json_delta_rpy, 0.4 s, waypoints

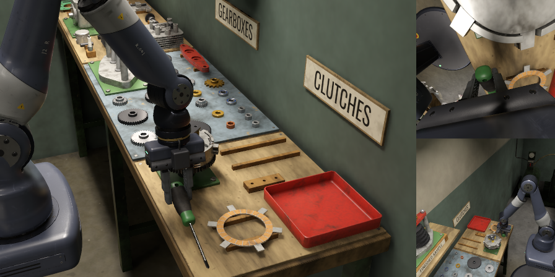R 376 -29 51, -1 -16 -99, 100 -3 -1, 32. Base. Camera 83 -880 715, 33 79 -51, 92 -39 0

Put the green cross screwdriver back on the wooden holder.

{"arm": {"position": {"x": -0.8, "y": 6.9, "z": -28.5}, "rotation": {"roll": 7.9, "pitch": -0.4, "yaw": 0.0}, "grip": 0.24}}
